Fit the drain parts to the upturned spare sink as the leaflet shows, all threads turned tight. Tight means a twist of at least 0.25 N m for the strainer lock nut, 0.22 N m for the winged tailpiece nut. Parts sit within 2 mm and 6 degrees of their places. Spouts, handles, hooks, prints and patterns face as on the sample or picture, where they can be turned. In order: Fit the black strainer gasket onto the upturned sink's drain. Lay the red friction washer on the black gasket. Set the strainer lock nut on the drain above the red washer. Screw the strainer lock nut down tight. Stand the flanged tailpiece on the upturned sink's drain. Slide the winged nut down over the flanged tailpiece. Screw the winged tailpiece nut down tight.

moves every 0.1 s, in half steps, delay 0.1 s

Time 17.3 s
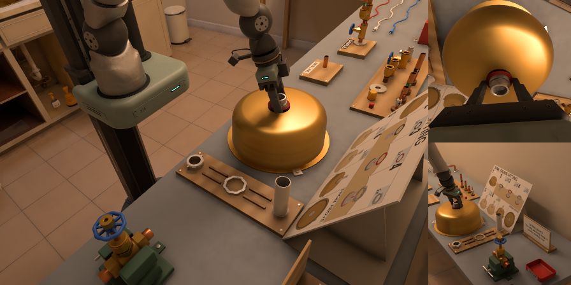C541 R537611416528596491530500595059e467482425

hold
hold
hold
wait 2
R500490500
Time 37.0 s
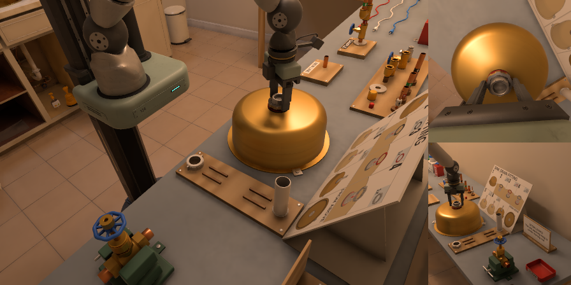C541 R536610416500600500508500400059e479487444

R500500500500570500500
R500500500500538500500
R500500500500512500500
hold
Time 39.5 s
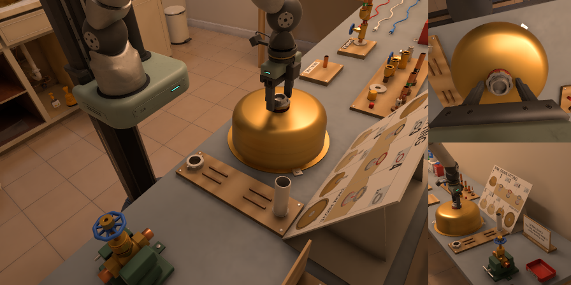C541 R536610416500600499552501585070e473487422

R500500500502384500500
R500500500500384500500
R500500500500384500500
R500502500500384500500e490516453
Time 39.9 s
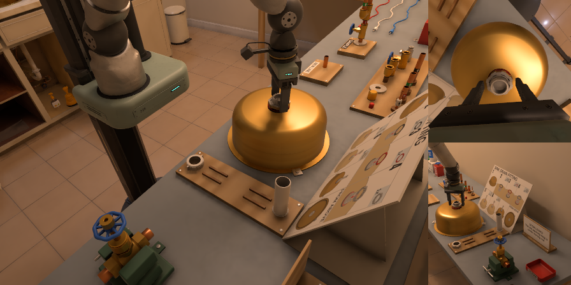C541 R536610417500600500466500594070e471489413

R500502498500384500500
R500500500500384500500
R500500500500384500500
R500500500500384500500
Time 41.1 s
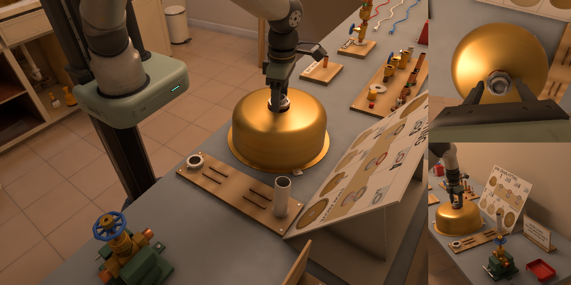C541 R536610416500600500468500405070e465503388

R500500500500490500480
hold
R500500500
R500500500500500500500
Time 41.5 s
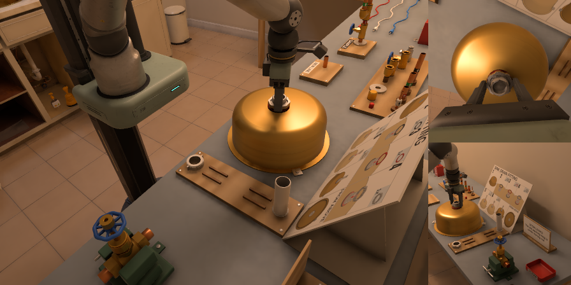C541 R536610416500600500475500403059e465503387

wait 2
R500500500500528500500
R500500500500558500500
R500500500500586500500
R500500500500606500500
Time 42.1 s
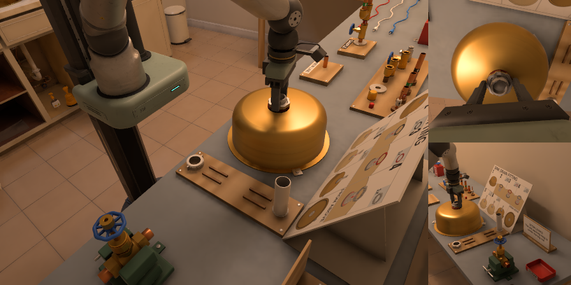C541 R536610416500600500439500420059e466500392

R500500500500614500500
R500500500500616500500e509478539
R500500500500616500500
R500500500500618500500
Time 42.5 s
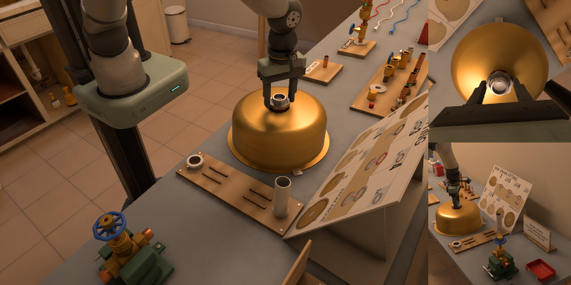C541 R536610416500600500400500496059e467494400

R500500500500618500500
R502500500500616500500
R502500500500616500500
R502500500500616500500
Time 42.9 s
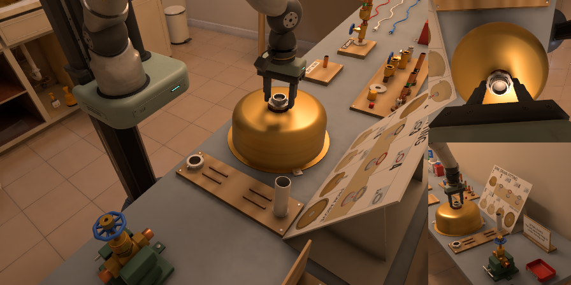C541 R536610416500600500434500575059e470490410

R502500500500616500500
R502500500500616500500
R502500500500616500500
R502500500500616500500
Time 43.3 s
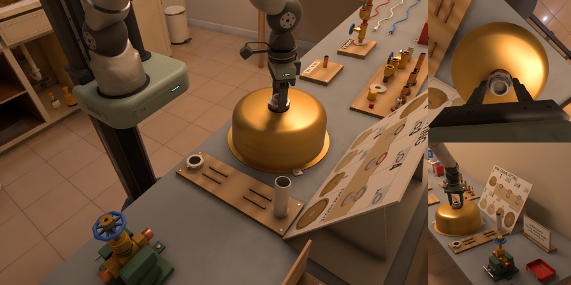C541 R536610416500600500517500599059e472487420

R502500500500618500500
R502500500500618500500e510496529
R502500500500616500500
R502500498500616500500
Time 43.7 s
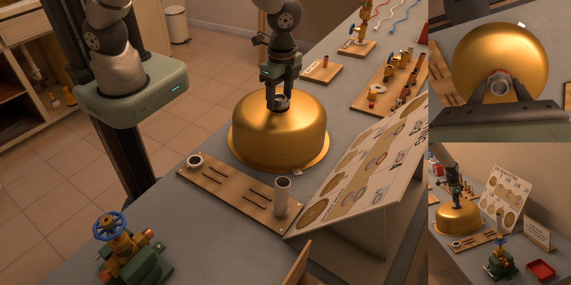C541 R536610416500600500588500548059e474486427

R502500498500616500500
R502500498500616500500
R502500498500616500500
R500500498500616500500
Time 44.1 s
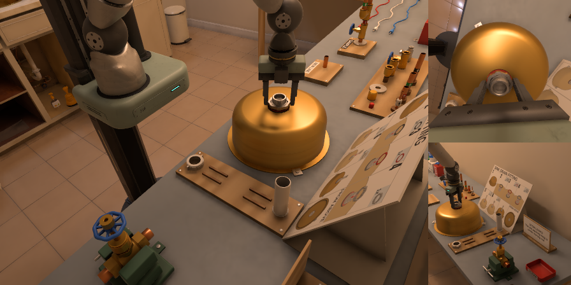C541 R536610417500600500593500463059e477486435

R500500498500616500500
R500500500500616500500
R500500500500618502500
R500500500500614502500
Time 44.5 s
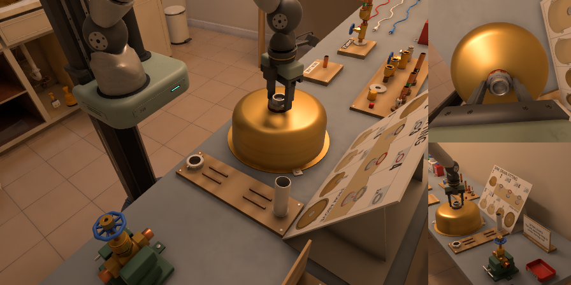C541 R536610416500600500529500404059e479487443

R500500500500594500500
R500500500500570500500
R500500500500538500500
hold
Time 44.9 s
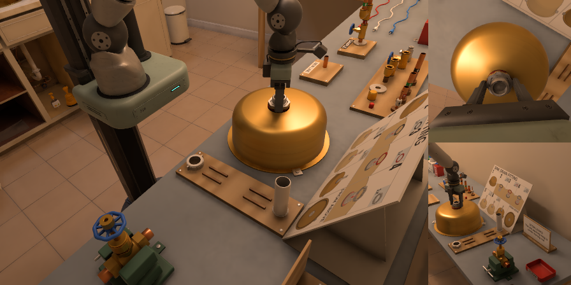C541 R536610416500600500476500403059e480488448

hold
R500500500500500500511
hold
hold
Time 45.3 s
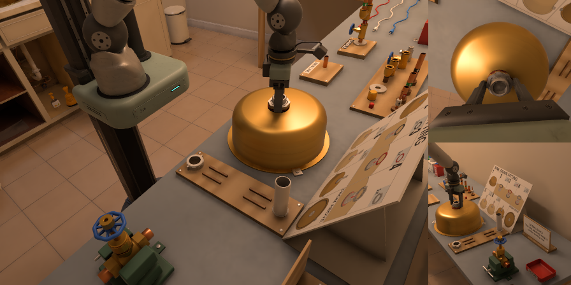C541 R536610416500600500475500403070e480488448

hold
R500500500500496500500
R500500500500472500500
R500500500500444500500
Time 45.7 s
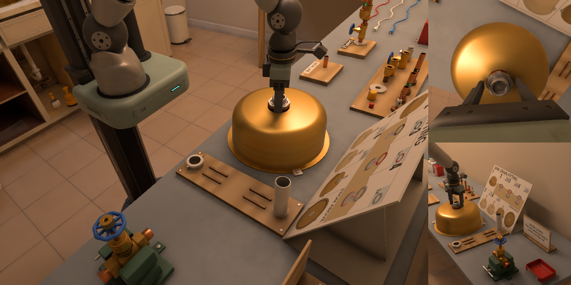C541 R536610416500600500484500401070e480487447

R500500500500416500500
R500500500500394500500
R500500500500386500500
R500500500500384500500
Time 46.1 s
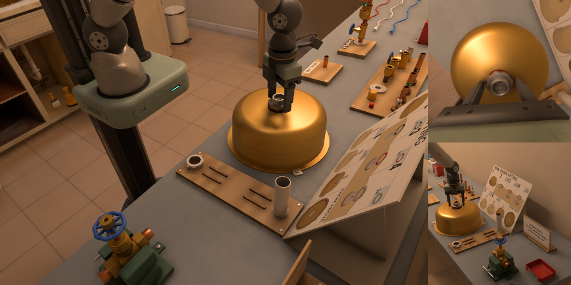C541 R536610416500600500555500416070e478486441

R500500500500382500500
R500500500500384500500
R500500500500384500500
R500500500500384500500
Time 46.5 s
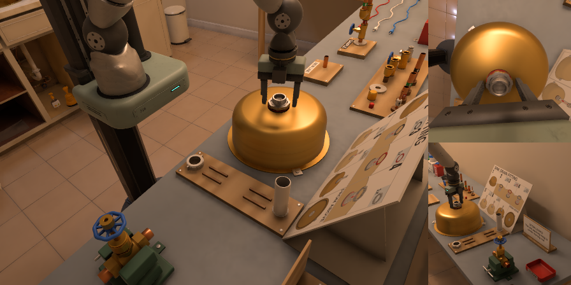C541 R536610416500600500600500491070e476486434

R500500500500384500500
R500500500500384500500
R500500500500384500500
R500500500500384500500
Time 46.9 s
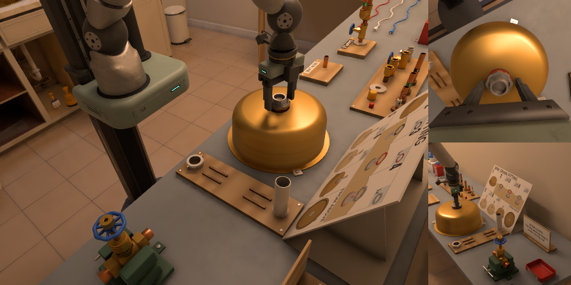C541 R536610416500600500570500571070e474486426

R498500500500382502500
R498502500500382502500e489510455
R500500500500384500500
R500500498502386500500
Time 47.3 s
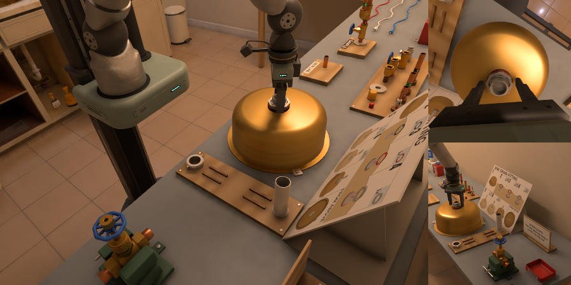C541 R536610416500600500488500599070e472488417

R500500500502384500500
R502500500500384500500
R500500500500384500500
R500502500500384500500
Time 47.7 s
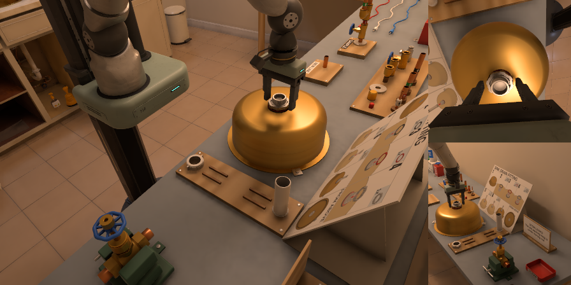C541 R536610417500600500415500553070e470491408

R500500500500384500500
R500500502500382500500
R500500500500384500500
R500500498502384500500e488528451
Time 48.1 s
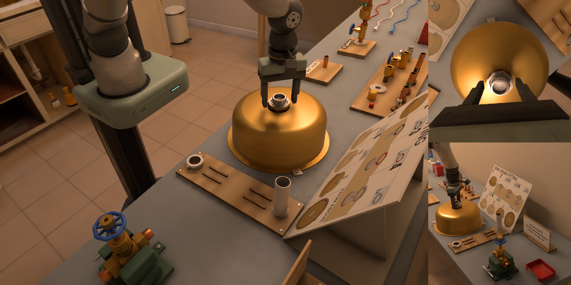C541 R536610416500600500405500468070e468495399

R500500500502384500500
R500502500500388498500
R500500502500410498500
R500500500500436500500
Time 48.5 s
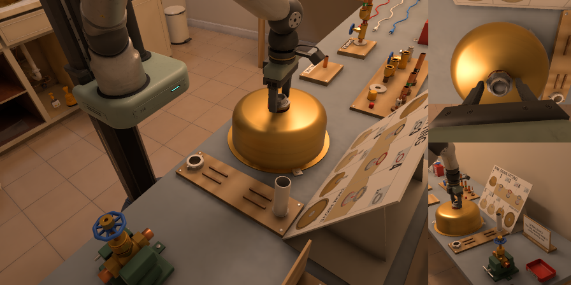C541 R536610417500600500458500409070e466501390

R500502498500464500500
R500500500500482500480
hold
hold
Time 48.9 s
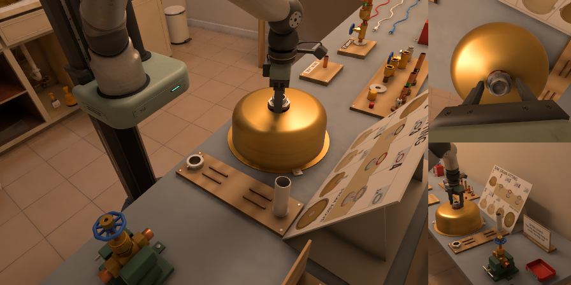C541 R536610416500600500476500403070e465502389

hold
hold
hold
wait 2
R500500500500526500500
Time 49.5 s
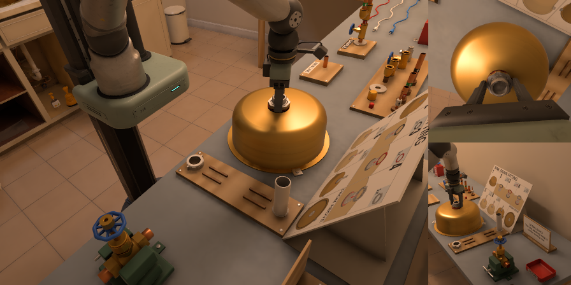C541 R536610416500600500475500403059e465502389

R500500500500554500500e503488514
R500500500500580500500
R500500500500600500500
R500500500500608500500
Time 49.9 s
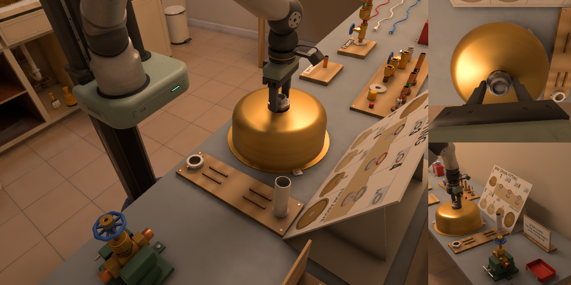C541 R536610416500600500426500432059e466498394

R500500500500610500500
R500500500500610500500
R500500500500610500500
R500500500500610500500
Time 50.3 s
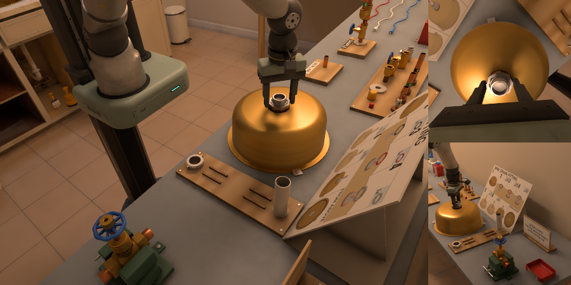C541 R536610416500600500400500510059e468493403

R502500500500610502500
R502500500500610502500
R502500500500610502500e509488535
R502500500500610500500
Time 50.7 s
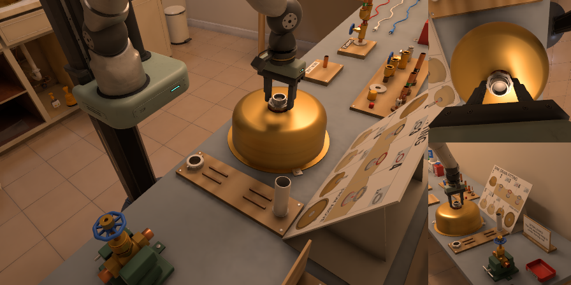C541 R536610416500600500441500581059e470489412

R502500500500610500500
R502500500500610500500
R502500500500610500500
R502500500500610500500
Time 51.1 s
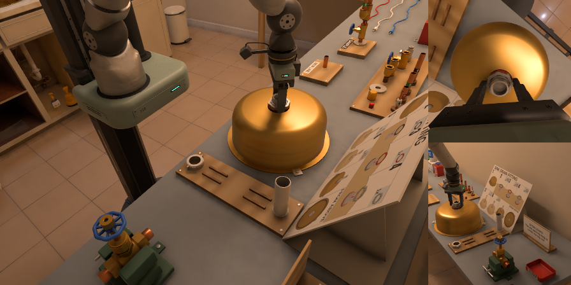C541 R536611416500600500521500598059e473487420

R502500500500610500500
R502500500500610500500
R502500498500610500500
R502500498500610500500
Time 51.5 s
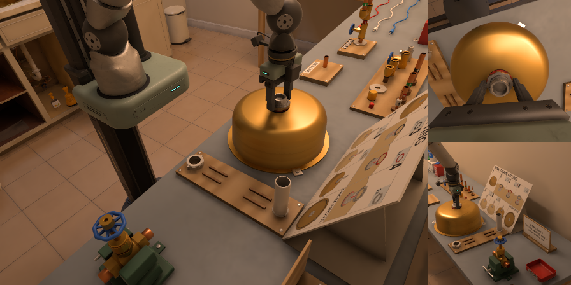C541 R536611417500600500587500549059e475486428

R502500498500610500500e510500527
R502500498500610500500
R502500498500610500500
R500500498498608502500
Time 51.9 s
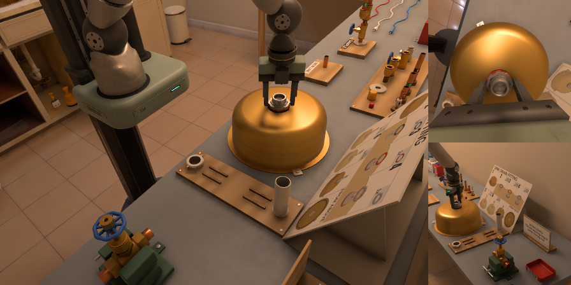C541 R536611417500600501595500468059e477486435

R500500498500610502500
R500500498500610500500
R500500498500608502500
R500500500500596502500
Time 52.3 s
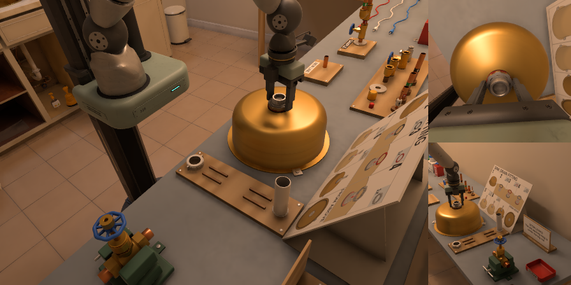C541 R536611416500600500540500408059e479487443

R500500500500580500500
R500500500500558500500
R500500500500540500500
R500500500500532500500
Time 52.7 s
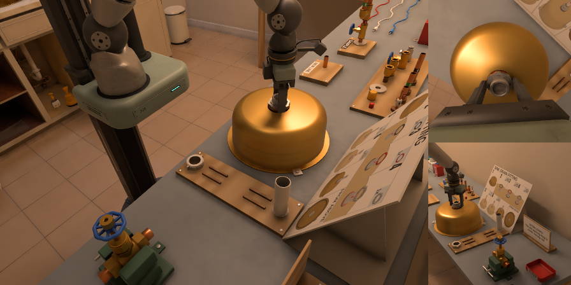C541 R536611416500600500495500400059e480488447

R500500500500534500500
R500500500500534500500
R500500500500532500500
R498500500500520500500
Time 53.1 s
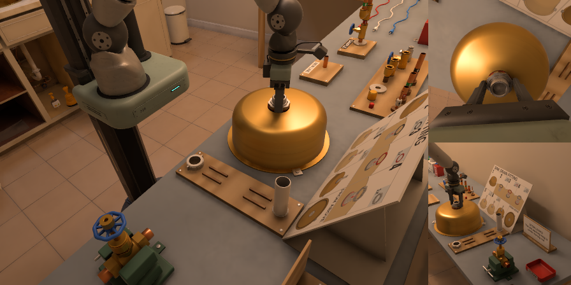C541 R536611416500600500472500404058e481488450

hold
hold
R498500500500504502514
hold
R500500500500504500500
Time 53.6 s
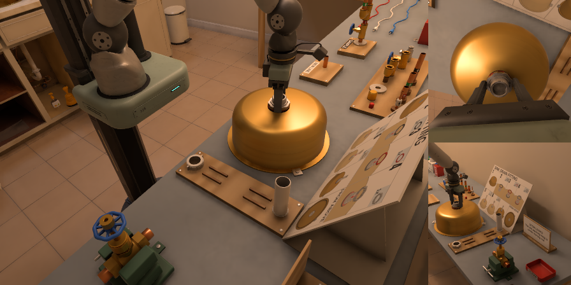C541 R536611416500600500470500405072e481488450

hold
hold
hold
R500490500
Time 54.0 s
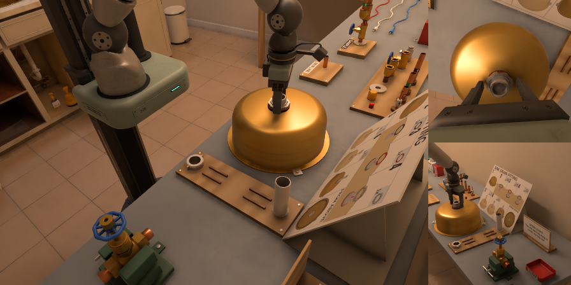C541 R536611416500600500468500405072e481488450

R498478500e491494515
R498458498500498500500e482488523
R500444494500492500497
R496452470496466498500
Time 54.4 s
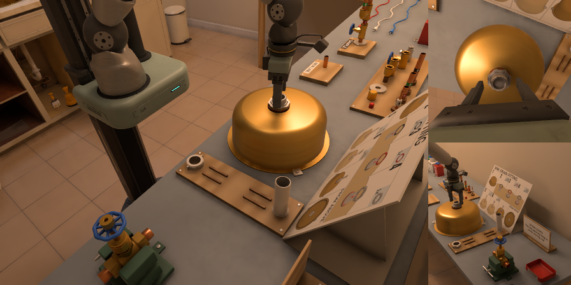C541 R536602416500600500471500404069e477485453

R492474445494440496500
R491490431492426495500
R492498425490420495495
R492500425488416497500
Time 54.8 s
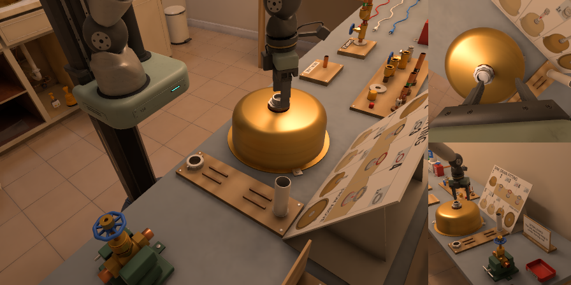C541 R534599402505600496523494403064e473483444

R492500423486416499497
R492500425486416499500
R490500425486416499497
R490500425484418501500
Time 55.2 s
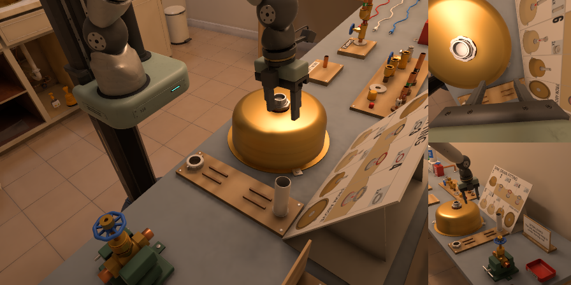C541 R532599385511599490576485437058e471483433

R490500425482418503500
R490500425482418505500
R490500423482418505495
R492500425479418506500
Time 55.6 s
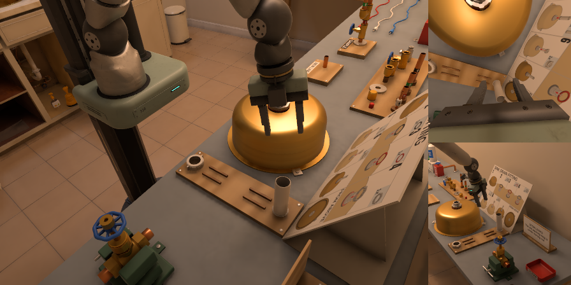C541 R530599368516598485598483496053e467484421

R492500427477418506500
R491506431477422506500
R491514437479428508500
R495526456481442507500
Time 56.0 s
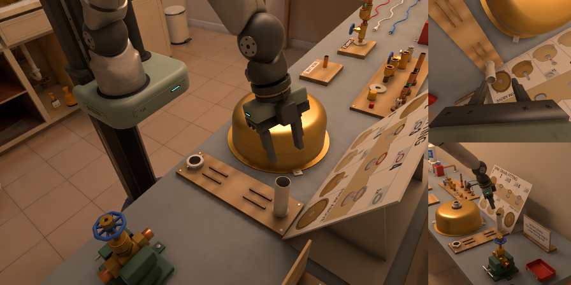C541 R529600353521596480584493554053e464486410

R496534472486456505497
R497530486492472503500
R501520492494484502500
R500510498
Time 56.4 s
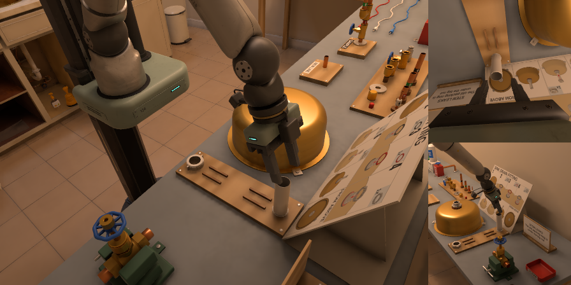C541 R528606349524595478569500573050e464489404

hold
R500500500500500500500
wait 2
R498506496
R499514492
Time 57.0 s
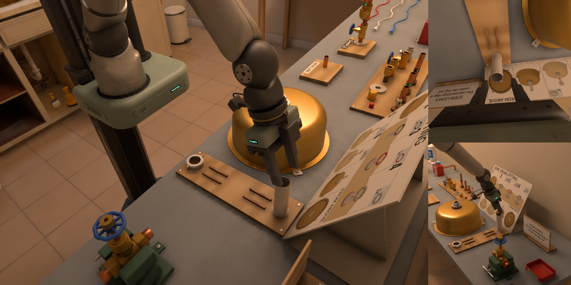C541 R528607349524595478568500573050e464490404

R499528490500502500500
R498540494
R500546496
R500546500
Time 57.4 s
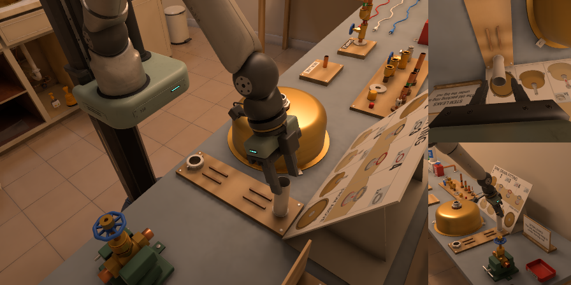C541 R528614347524595478569500573050e467494400

R500534500
R500520500
R500508500
R500504500
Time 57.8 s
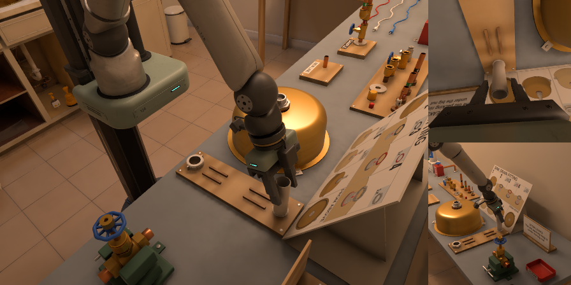C541 R528620347524594478569500573050e469497399

R500502500
R500502500500500500477
hold
hold
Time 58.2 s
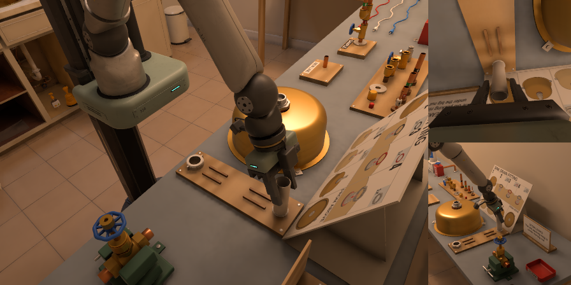C541 R528621347524594478569500573031e469497399

hold
R498500500500500500495
hold
R500500500
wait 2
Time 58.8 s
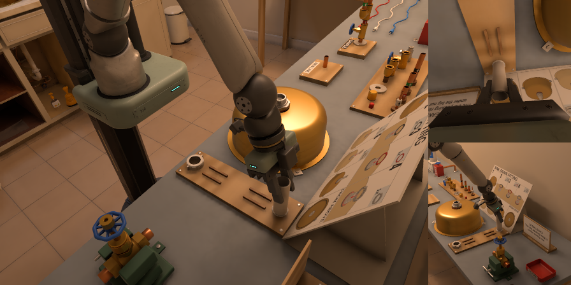C541 R528621347524594478569500573031e469497399

R500490500
R500476500
R500460502
R502444504500498500500
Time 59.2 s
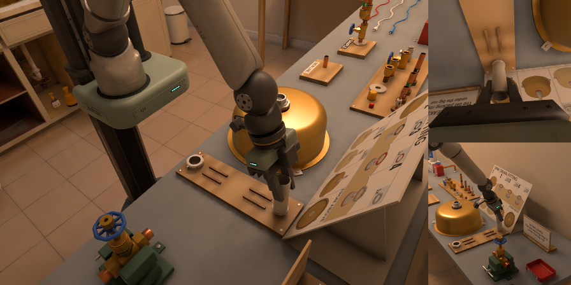C541 R528617347524594478569500573031e467494400

R503426512500492500500
R505412518502486500500
R504406526502484502500
R505408535500482502500
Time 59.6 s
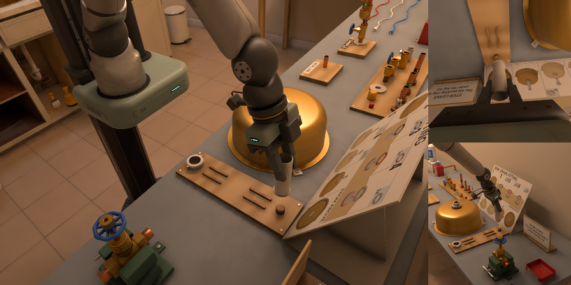C541 R529600350525595480563500578031e459485407

R510420555500482500500
R510438573502482500500
R513462589502484500500
R517482598500486500500
